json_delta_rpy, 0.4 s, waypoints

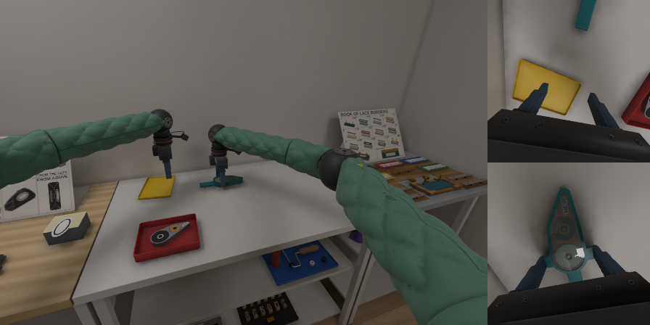R 1016 -81 29, 0 1 -100, -99 -11 0, 85. L 989 132 102, 0 0 -100, -99 -14 0, 76. Camera 158 -17 498, 89 -18 -41, -20 -98 0

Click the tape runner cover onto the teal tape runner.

{"right": {"position": {"x": 0.4, "y": 0.9, "z": -3.8}, "grip": 0.65}, "left": {"position": {"x": -0.2, "y": 0.4, "z": 0.1}, "rotation": {"roll": -0.1, "pitch": -0.2, "yaw": 0.1}}}
